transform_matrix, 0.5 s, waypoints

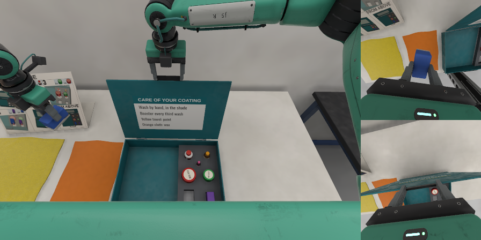R 587 42 404, 10 0 -100, -2 -100 0, 80. L 462 423 346, 0 0 -100, -36 -93 0, 39. Base. Head 0 54. Camera 129 3 788, 58 0 -82, 0 -100 0
right matrix: 0.995 -0.016 0.097 0.587 -0.016 -1.000 0.000 0.042 0.097 -0.001 -0.995 0.404; gripper: 0.080
left matrix: 0.934 -0.358 0.003 0.462 -0.358 -0.934 0.004 0.423 0.001 -0.005 -1.000 0.346; gripper: 0.039
base: 0.000 0.000 0.000
head: -0.002 0.951

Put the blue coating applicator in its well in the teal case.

right matrix: 0.990 -0.016 0.139 0.618 -0.016 -1.000 -0.002 0.040 0.139 -0.001 -0.990 0.396; gripper: 0.074
left matrix: 0.934 -0.358 0.003 0.461 -0.358 -0.934 0.004 0.423 0.001 -0.005 -1.000 0.347; gripper: 0.031
